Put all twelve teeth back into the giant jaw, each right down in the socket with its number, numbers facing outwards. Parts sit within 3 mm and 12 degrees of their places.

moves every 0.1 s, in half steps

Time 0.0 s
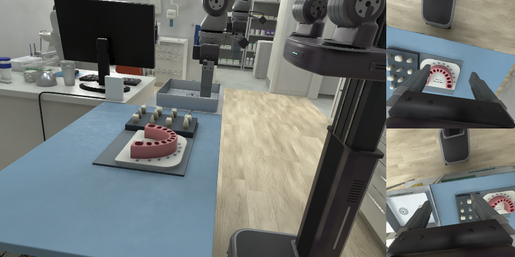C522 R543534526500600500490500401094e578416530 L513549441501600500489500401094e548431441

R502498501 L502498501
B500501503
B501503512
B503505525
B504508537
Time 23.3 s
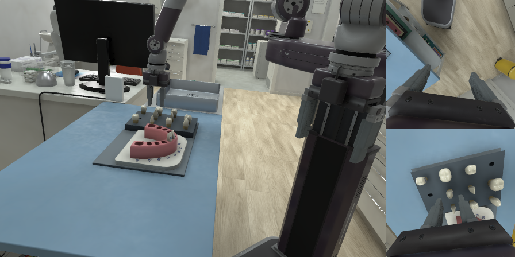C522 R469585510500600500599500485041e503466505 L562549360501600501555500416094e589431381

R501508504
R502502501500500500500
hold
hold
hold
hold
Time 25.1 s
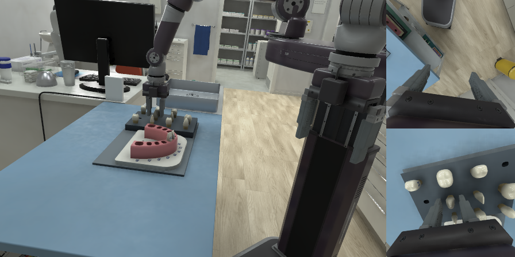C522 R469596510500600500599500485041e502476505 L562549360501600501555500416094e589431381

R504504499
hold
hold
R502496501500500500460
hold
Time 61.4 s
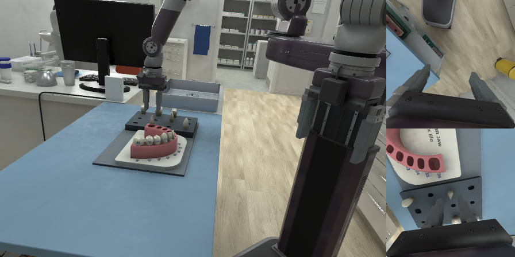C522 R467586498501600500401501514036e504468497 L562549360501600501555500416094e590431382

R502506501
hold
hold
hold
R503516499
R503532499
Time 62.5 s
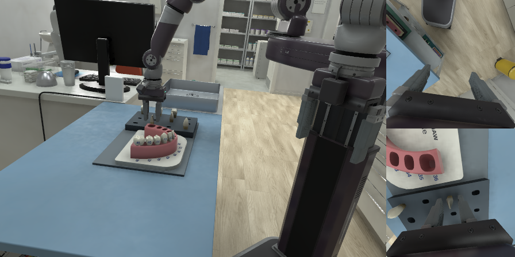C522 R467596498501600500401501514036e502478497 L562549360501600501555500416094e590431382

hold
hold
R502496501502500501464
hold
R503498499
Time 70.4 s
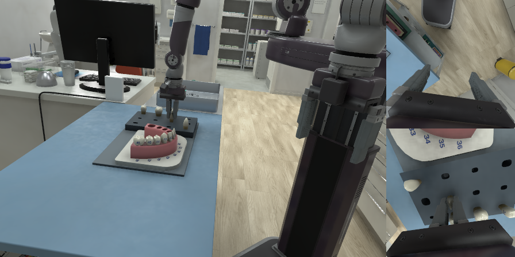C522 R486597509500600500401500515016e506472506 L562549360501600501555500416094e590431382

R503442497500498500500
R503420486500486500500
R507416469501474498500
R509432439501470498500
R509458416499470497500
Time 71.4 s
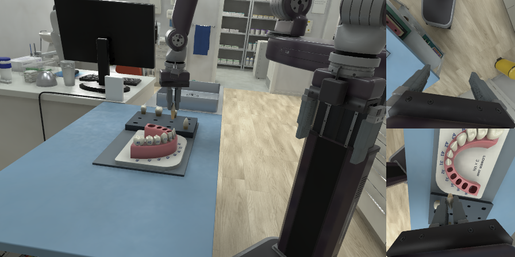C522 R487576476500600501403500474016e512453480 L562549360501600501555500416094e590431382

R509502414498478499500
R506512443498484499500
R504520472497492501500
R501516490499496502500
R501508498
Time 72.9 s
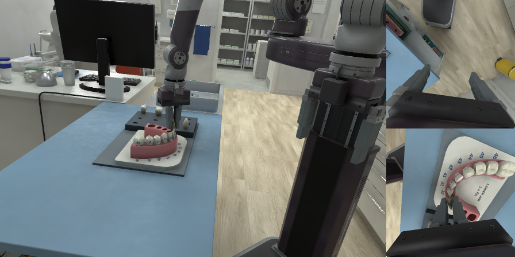C522 R488588462500600501407500462016e511464469 L562549360501600501555500416094e590431382

R502526501
R502518501
R502512501
hold
hold
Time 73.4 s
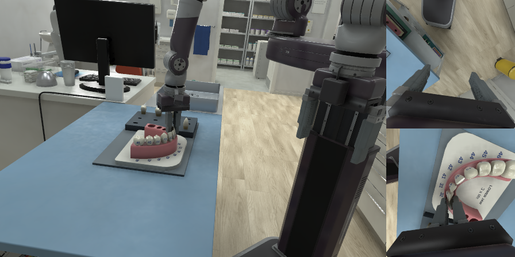C522 R488592462499600501407500462016e510468469 L563549360501600501555500416094e590431382

hold
R502502501498500499510
hold
R502500501500500500500
hold
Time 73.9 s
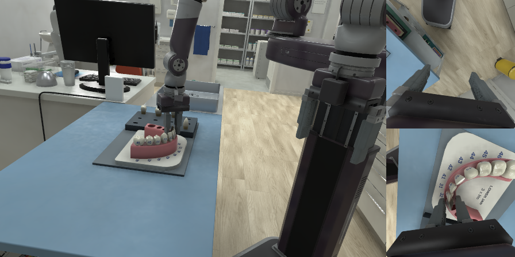C522 R488592462500600500407500462026e510468469 L562549360501600501555500416094e590431382

hold
hold
hold
R502472501
R503448503500504500503
R510444520500516500500
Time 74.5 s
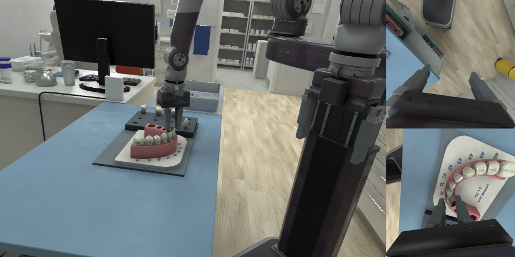C522 R488587462500600500407500463029e511463470 L562549360501600501555500416094e590431382

R518454540500528500504
R524472564500534500500
R531490581501534498504
R532500588501534498500
R531504585500534500503
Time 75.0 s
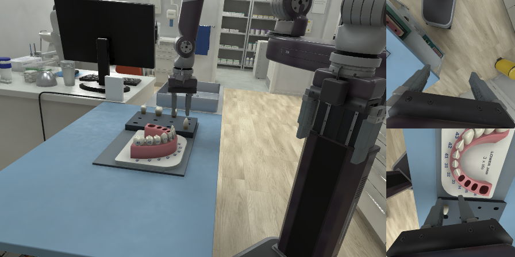C522 R495581479500600500400500492037e512455482 L563549360501600501555500416094e590431382

R531510575502532501500
R525516560502528501500
R518520538501520498500
R508520520501512498500
R504514508500506500500
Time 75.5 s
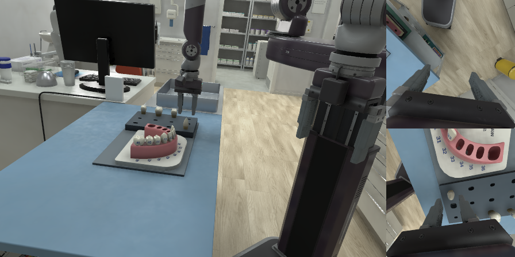C522 R500586493500600500401500514040e510459492 L562549360501600501555500416094e590431382

R503508503
R502502501
hold
hold
hold
R501516498
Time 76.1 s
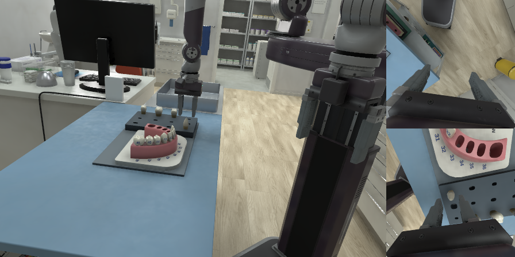C522 R500587493500600500401500515040e510460493 L562549360501600501555500416094e590431382

R499532497e499534496 Le497502501
R501538498e501540496 Le498502499
R501534498e501536498 Le496500499
R502524501
R502512501
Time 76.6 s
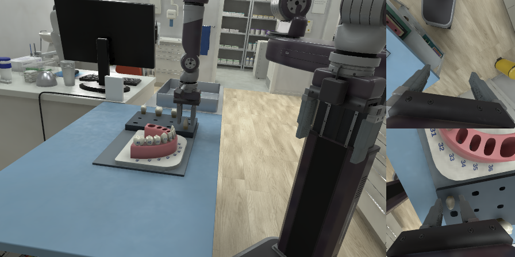C522 R500596493500600500401500515040e509469492 L562549360501600501555500416094e589431381

R502504501
hold
hold
R503498499500500500460
hold
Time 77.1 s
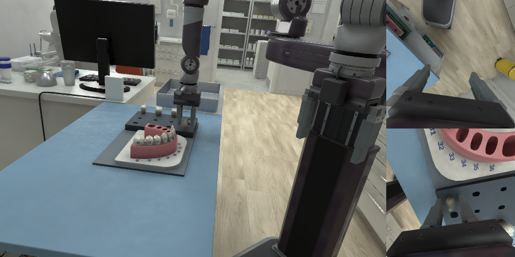C522 R500597493500600500401500515025e509470492 L562549360501600501555500416094e589431381

R502498501
hold
hold
hold
R502470501
R503444499500496500500
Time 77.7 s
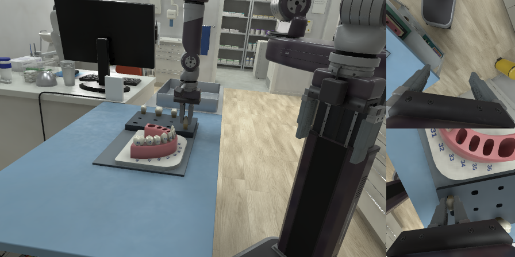C522 R500594493500600500401500515019e510467492 L562549360501600501555500416094e589431381

R501436496500484500500
R499442491500472500500
R495448485500466500500
R491458478500464500500
R485468469501464498500
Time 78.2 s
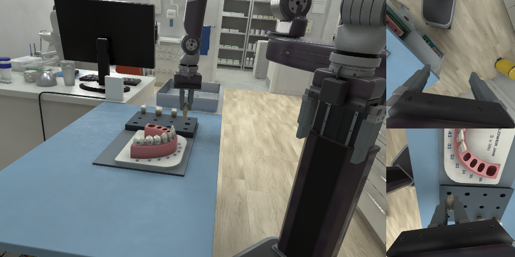C522 R498579489499600500401499487019e514454490 L562549360501600501555500416094e589431381

R482474462501464498500
R478484454498464499500
R474492448497466501500
R473496444498466499500
R471496443500466500500
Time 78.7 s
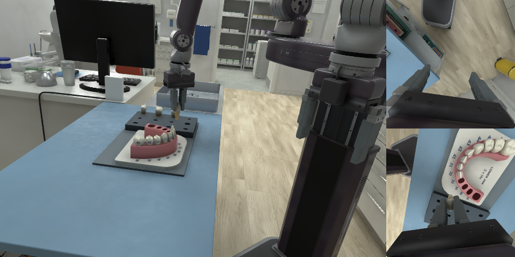C522 R491576475501600501411501455019e514453481 L562549360501600501555500416094e589431381

R475500446500466500500
R479504452497470501500
R486512467497478501500
R493518485500486500500
R498514495
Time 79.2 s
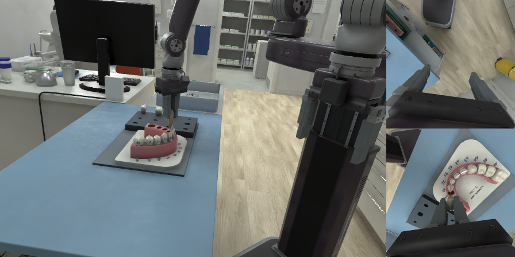C522 R486580466501600501422501437019e513457474 L562549360501600501555500416094e590431381

R500508500
hold
hold
hold
hold
R501510503
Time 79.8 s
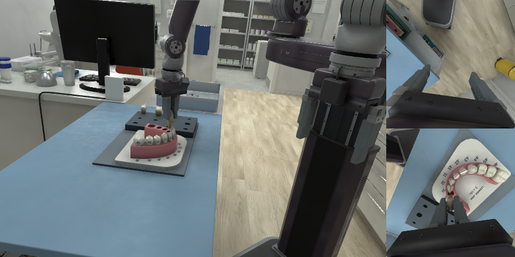C522 R486581466500600501422501437019e513458474 L563549360501600501555500416094e590431381

R501524503
R502532501
R502534501499500502500
R502532501
R502526501
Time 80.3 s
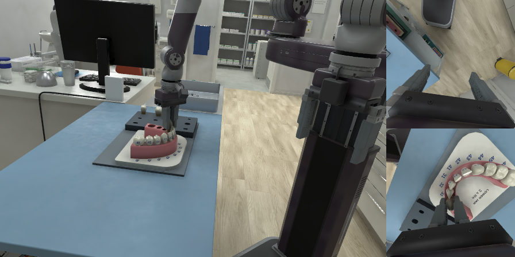C522 R486590466500600501422501437019e511466473 L562549360501600501555500416094e590431381

R504518501
R501512503
R501506503
hold
hold
R501500503500500500511
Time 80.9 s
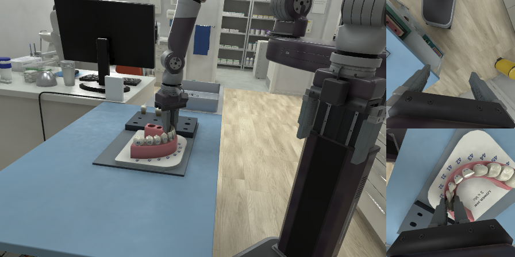C522 R486592466500600500422500437019e510469473 L563549360501600501555500416094e589431381

hold
hold
hold
hold
hold
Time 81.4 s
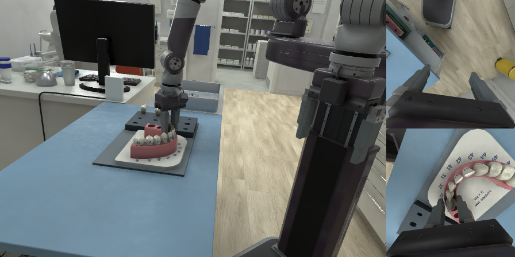C522 R486592466500600500422500437030e510469473 L562549360501600501555500416094e589431381

R502470501500502500500
R500444506500506500500
R487444529500516500500
R473458558500528500503
R461476580500534500500
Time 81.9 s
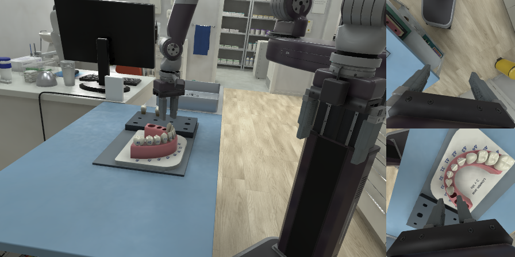C522 R483582472500600500415500447032e511460479 L563549359501600501555500416094e590431381

R453492591500536500504
R449498596500534500500
R451500597500534500500
R451498595502534501500
R451498595502534501505
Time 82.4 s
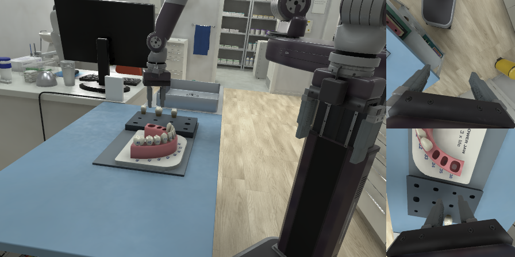C522 R469581498500600499403500477036e506464497 L562549360501600501555500416094e590431381

R451498597502534501500
R451498595502534501500
R453504590502532501500
R459512579501530503500
R474522556501524503500
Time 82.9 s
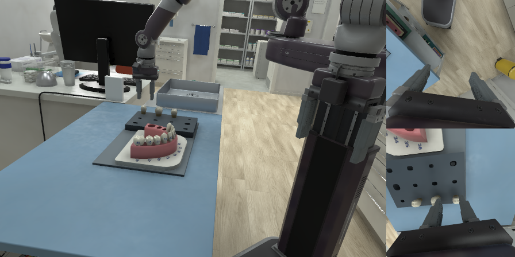C522 R458582520501600499400501505041e504474512 L562549360501600501555500416094e590431381

R487524531502516501500
R496518511
R499508502
R501502498501500503500
hold
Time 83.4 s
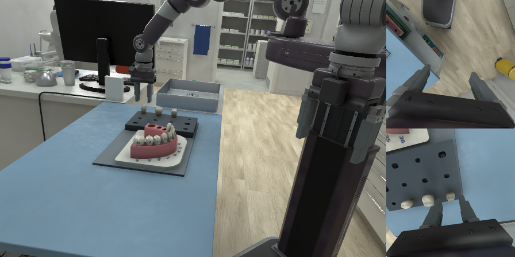C522 R455587527500600500401500515041e504481514 L562549360501600501555500416094e590431381

hold
hold
R504514501
R503530503
R504538501
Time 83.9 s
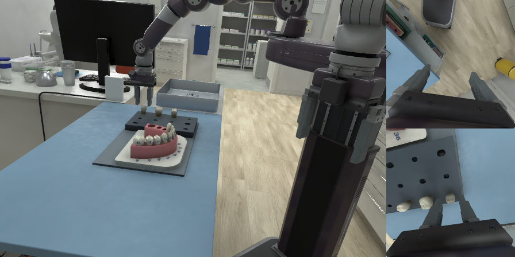C522 R455591527500600500401500515041e503484514 L562549360501600501555500416094e589431381

R502534501
R502524501
R502512501
R503502499
hold
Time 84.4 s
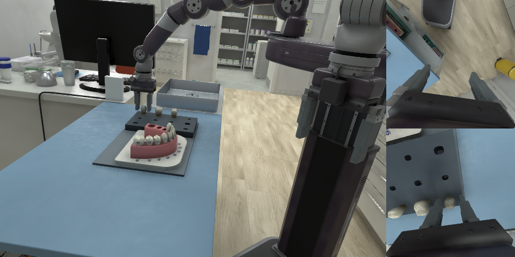C522 R455596527500600500401500515041e504490514 L562549360501600501555500416094e590431381

R503498499
R503498499500500500460
hold
hold
hold
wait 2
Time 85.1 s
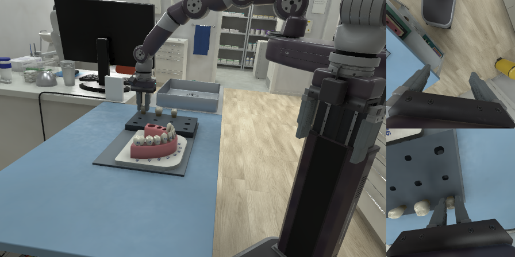C522 R455596527500600500401500515023e504490514 L562549360501600501555500416094e589431381

R503468499500498500500
R503438499500494500500
R507422492500482500500
R516424480500470500500
R521436465500464500500
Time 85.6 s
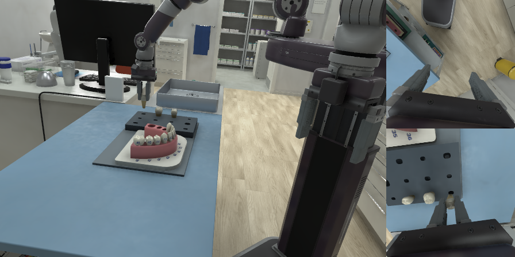C522 R456583525499600501400499502022e504475513 L562549360501600501555500416094e589431381

R529454449499462497500
R534474434499460497500
R541486421501460498500
R545494414500462500500
R546496412498462499500
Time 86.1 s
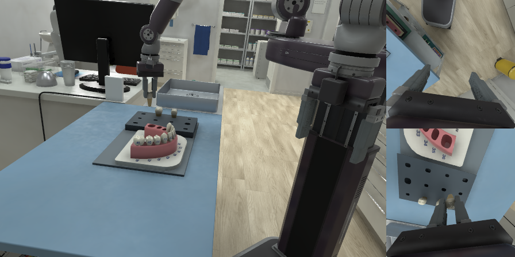C522 R463576509500600501405500470022e506462502 L562549360501600501555500416094e589431381

R546496412498462499500
R546498412498462499500
R546498412498462499500
R544498412501462498500
R543498415501462498500
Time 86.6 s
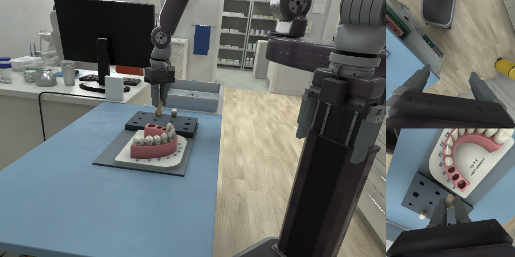C522 R476576483500600501424500435022e510457486 L562549360501600501555500416094e589431381

R540500423498466499500
R530510445498474499500
R517520470498482499500
R508518488
R503510497
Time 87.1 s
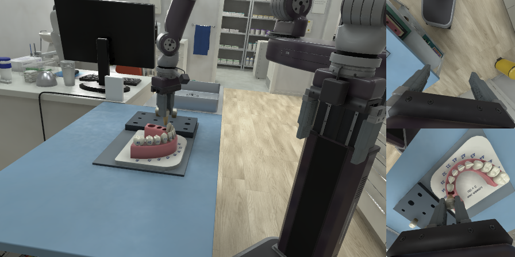C522 R482580470500600500439500421022e511459477 L563549360501600501555500416094e589431381

hold
hold
hold
R502510501
R499524502
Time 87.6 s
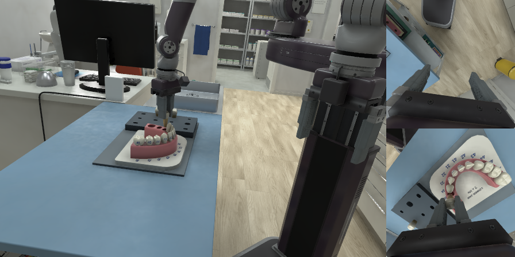C522 R482582470500600500439500421022e511460477 L563549360501600501555500416094e590431381

R499532502
R500534500
R502532501
R504526501
R504518501
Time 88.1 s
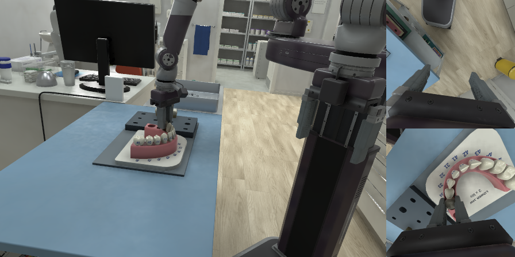C522 R481591470500600500439500421022e509468477 L562549360501600501555500416094e590431381

R502512501
hold
hold
hold
R501500503502500501510
hold
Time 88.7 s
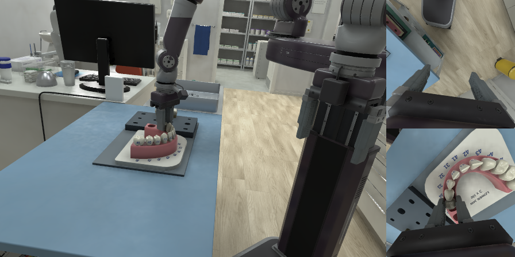C522 R481592470500600500439500421032e509470476 L563549360501600501555500416094e589431381

R502500501
hold
hold
hold
R502470501500502500500
R503444503500506500500
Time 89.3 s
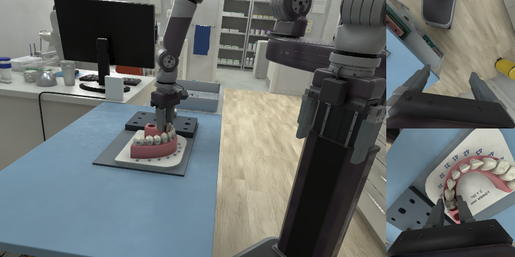C522 R481590470500600501438500421032e509468476 L562549360501600501555500416094e590431381

R505444517500518500500
R507458534500532500503
R508476554500538500500
R510490567500538500500
R509498575500538500500
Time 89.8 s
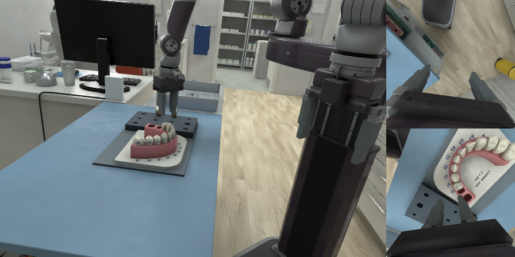C522 R483581481499600500419500441035e511459484 L563549360501600501555500416094e590431381

R509498575500538500504
R511498576501536498500
R509498575501536498500
R510498574502538501500
R510498574502538501503
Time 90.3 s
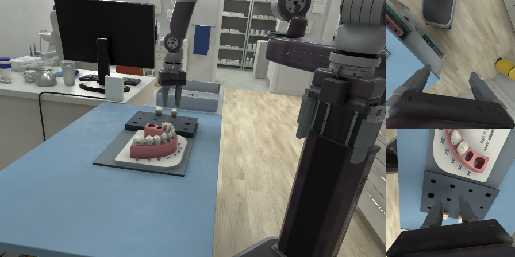C522 R485581501500600500404500473039e511458499 L562549360501600501555500416094e589431381

R510500574502538501500
R511504572502538501500
R509508565500536500500
R508514556500532500500
R506518538502524501500
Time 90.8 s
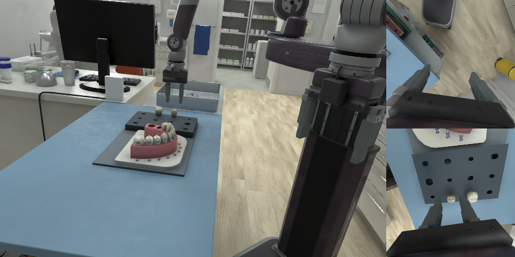C522 R487583519500600499400500507042e512460513 L562549360501600501555500416094e589431381

R505520521502516501503
R504514508502510501500
R502506501
R503502499
hold
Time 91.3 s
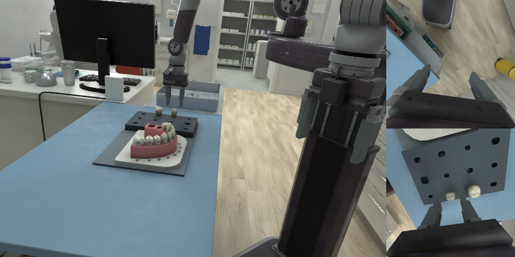C522 R488587522500600500401500515045e511463515 L562549360501600501555500416094e589431381

hold
hold
hold
R502514501
R502532501
R502538501
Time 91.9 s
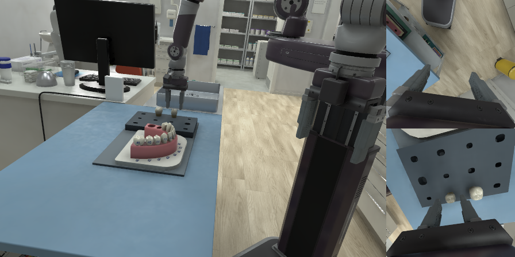C522 R488591522500600500401500515045e511467515 L562549360501600501555500416094e589431381

R502534501
R503524499
R503512499
R504504499
hold
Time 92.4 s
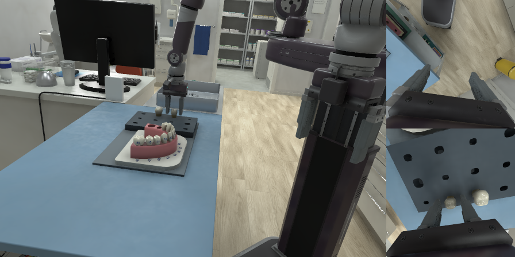C522 R488597522500600500401500515045e509473515 L562549360501600501555500416094e589431381

hold
R502498501500500500460
R502498501500500500460
R503498499500500500460
R503496499500500500490
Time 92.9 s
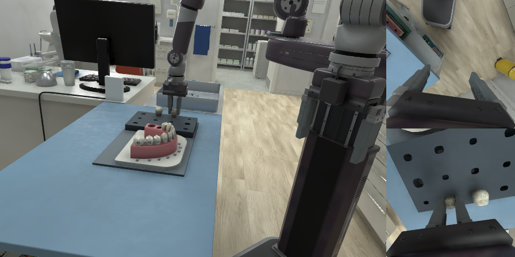C522 R488597522500600500401500515024e509473515 L562549360501600501555500416094e589431381

R503496499500500500490
R502498501500500500490
hold
hold
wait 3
R503470499
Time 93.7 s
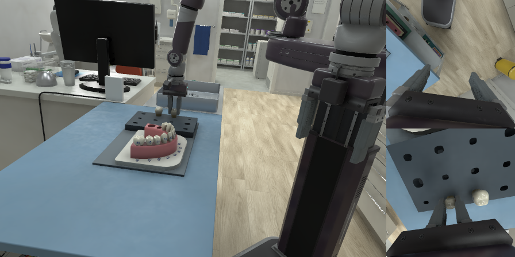C522 R488597522500600500401500515024e509473515 L562549360501600501555500416094e589431381

R503444499500496500500
R504436495500484500500
R503442491500472500500
R500450483500466500500
R496458475498464499500
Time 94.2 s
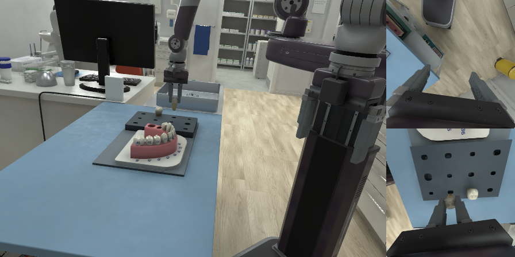C522 R487582520499600501400499497024e512459513 L563549360501600501555500416094e589431381

R495466466499464497500
R493474459501464498500
R492484451500464500500
R490490445499464502500
R489494441498464499500
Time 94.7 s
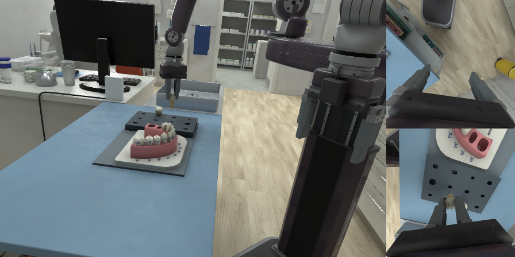C522 R485577510500600501406500467024e512454504 L562549360501600501555500416094e589431381

R490496439498464499500
R489498437500464500500
R489498437499466502500
R489498437497466501500
R489498437498464499500
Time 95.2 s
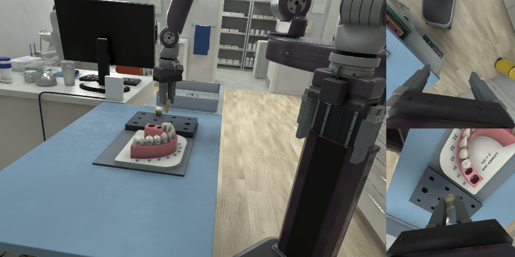C522 R480576492500600501424500435024e511455492 L562549360501600501555500416094e589431381

R488498438498464499500
R488498438499464502500
R491502442499468502500
R492504451498470499500
R493510466498478499500
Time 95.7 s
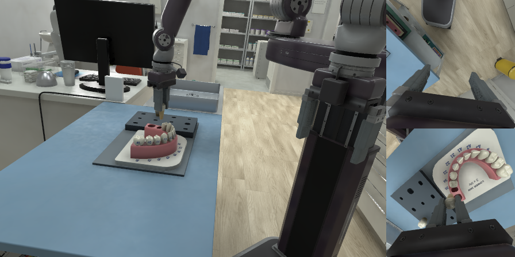C522 R477577476500600501449501414024e511458481 L562549360501600501555500416094e589431381

R498518482500486500500
R500514494
R500508500499498502500
hold
hold
